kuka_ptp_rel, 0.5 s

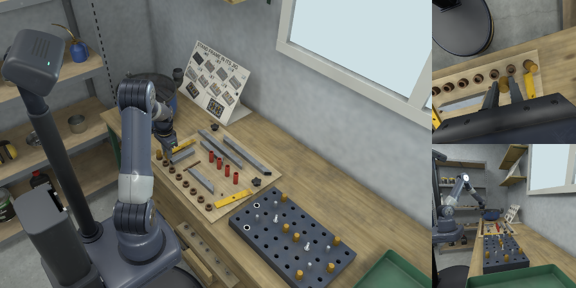R joints -45 37 94 0 48 44, 365 305 98, 0 1 -100, -1 100 1, 23. Torso joints 463. Base. Camera -157 -660 1169, 46 56 -68, 78 -63 1

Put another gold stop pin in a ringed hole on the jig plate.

PTP_REL {A1 13.76, A2 -7.38, A3 11.61, A4 0.05, A5 -4.19, A6 -13.81}
GRIP(0.0)
